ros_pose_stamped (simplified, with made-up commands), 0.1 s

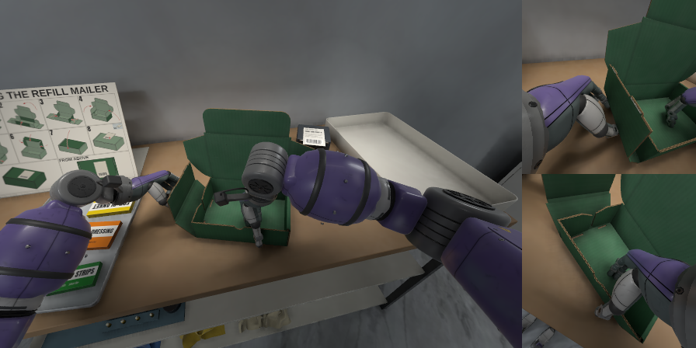R 451 -8 31, -34 -8 -94, 91 23 -35, 69, tips 15 5 124, 21 88 125, 4 89 125, -13 90 121. L 544 170 53, -11 -67 -74, -99 16 0, 25, tips 14 -19 125, 15 -75 125, 6 -43 74, -10 -40 66. Base. Head -4 42. Camera 166 -6 474, 74 -5 -67, -7 -100 0
right_pose: {position: {x: 0.4505, y: -0.0078, z: 0.0315}, orientation: {x: -0.605, y: -0.776, z: 0.137, w: 0.114}}
right_gripper: {position: 0.0688}
right_thumb: {thumb_x: 0.0153, thumb_y: 0.0049, thumb_z: 0.1242}
right_index: {index_x: 0.0208, index_y: 0.0884, index_z: 0.1254}
right_middle: {middle_x: 0.0039, middle_y: 0.0889, middle_z: 0.1253}
right_ring: {ring_x: -0.0129, ring_y: 0.0896, ring_z: 0.1214}
left_pose: {position: {x: 0.5445, y: 0.1704, z: 0.0534}, orientation: {x: 0.602, y: -0.711, z: 0.236, w: 0.276}}
left_gripper: {position: 0.0249}
left_thumb: {thumb_x: 0.0141, thumb_y: -0.0192, thumb_z: 0.1248}
left_index: {index_x: 0.0151, index_y: -0.0747, index_z: 0.1253}
left_middle: {middle_x: 0.0063, middle_y: -0.0434, middle_z: 0.0742}
left_ring: {ring_x: -0.0100, ring_y: -0.0403, ring_z: 0.0661}
base: {forward: 0.0000, left: 0.0000, turn_left: 0.000}
head: {pan: -0.070, tilt: 0.733}

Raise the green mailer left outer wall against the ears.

right_pose: {position: {x: 0.4476, y: -0.0091, z: 0.0183}, orientation: {x: -0.602, y: -0.773, z: 0.157, w: 0.123}}
right_gripper: {position: 0.0786}
right_thumb: {thumb_x: 0.0153, thumb_y: 0.0050, thumb_z: 0.1243}
right_index: {index_x: 0.0238, index_y: 0.1075, index_z: 0.1225}
right_middle: {middle_x: 0.0036, middle_y: 0.0903, middle_z: 0.1256}
right_ring: {ring_x: -0.0129, ring_y: 0.0889, ring_z: 0.1214}
left_pose: {position: {x: 0.5434, y: 0.1527, z: 0.0637}, orientation: {x: 0.620, y: -0.733, z: 0.182, w: 0.212}}
left_gripper: {position: 0.0247}
left_thumb: {thumb_x: 0.0166, thumb_y: -0.0192, thumb_z: 0.1251}
left_index: {index_x: 0.0154, index_y: -0.0746, index_z: 0.1253}
left_middle: {middle_x: 0.0062, middle_y: -0.0435, middle_z: 0.0750}
left_ring: {ring_x: -0.0097, ring_y: -0.0403, ring_z: 0.0664}
